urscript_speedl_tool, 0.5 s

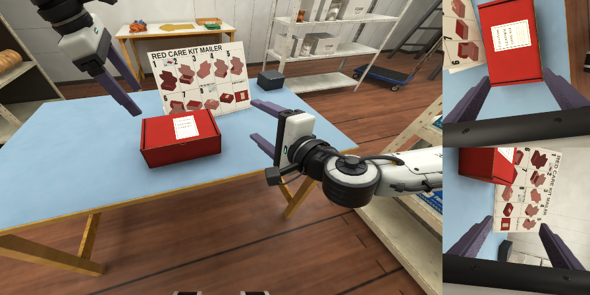R 96 268 365, -35 24 90, -9 -97 23, 90. L -231 216 398, 20 96 20, 28 14 -95, 100. Base. Head 0 46. Camera 454, 0 72 70, 100 0 0

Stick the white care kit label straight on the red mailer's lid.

speedl(in_tool([0.000, 0.000, 0.000, 0.00, 0.00, 0.00]), a=5) # right
rq_move(77) # right
speedl(in_tool([-0.023, 0.021, -0.033, 0.02, 0.03, 0.01]), a=5) # left
rq_move(56) # left
set_base([0.000, 0.000, 0.000])
set_head([0.00, 0.00])
